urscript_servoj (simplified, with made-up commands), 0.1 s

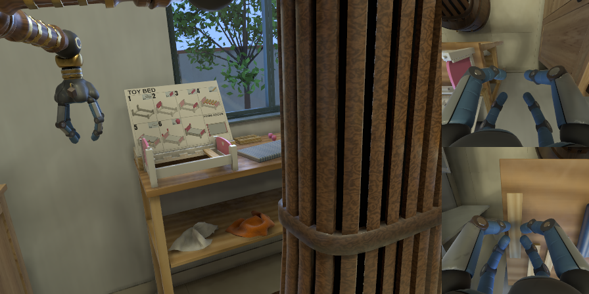R joints 85 68 -105 110 64 -84 -14, 532 -473 801, -1 0 -100, 72 70 0, 33, tips 0 -28 176, 24 4 176, 4 25 176, -26 -5 176. L joints 93 89 -99 117 85 -82 -23, 490 563 964, 0 0 -100, -69 73 0, 61, tips 0 40 178, 40 0 179, 0 -41 179, -40 0 178. Torso joints 345. Base. Camera -561 496 1144, 90 -34 -26, -38 -92 -8
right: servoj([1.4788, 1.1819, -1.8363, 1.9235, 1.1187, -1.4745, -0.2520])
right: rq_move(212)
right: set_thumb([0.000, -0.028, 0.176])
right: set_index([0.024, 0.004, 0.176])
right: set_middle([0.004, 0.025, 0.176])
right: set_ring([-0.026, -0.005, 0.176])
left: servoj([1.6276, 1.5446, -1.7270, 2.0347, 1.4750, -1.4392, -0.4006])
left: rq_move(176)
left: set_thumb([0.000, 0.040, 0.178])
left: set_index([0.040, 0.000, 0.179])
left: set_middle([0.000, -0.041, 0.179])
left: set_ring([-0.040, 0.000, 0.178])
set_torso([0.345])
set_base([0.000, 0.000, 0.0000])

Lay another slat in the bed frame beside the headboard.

right: servoj([1.4803, 1.1960, -1.8160, 1.9432, 1.1373, -1.4938, -0.2449])
right: rq_move(232)
right: set_thumb([0.000, -0.022, 0.174])
right: set_index([0.015, 0.000, 0.171])
right: set_middle([0.000, 0.015, 0.171])
right: set_ring([-0.016, 0.000, 0.171])
left: set_index([0.041, 0.001, 0.179])
left: set_middle([0.000, -0.040, 0.179])
set_base([0.000, 0.000, 0.0001])
